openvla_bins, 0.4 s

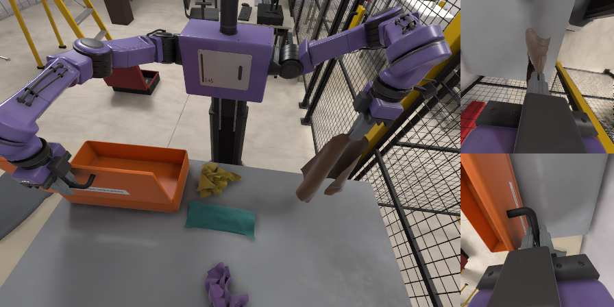R -415 86 542, -4 62 78, -8 78 -62, 15. L 324 -51 542, -4 62 79, 15 -77 62, 2. Base. Camera 1657, 4 -62 -78

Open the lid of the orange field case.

128 129 128 127 129 128 54 128 128 128 128 128 128 0 128 128 128
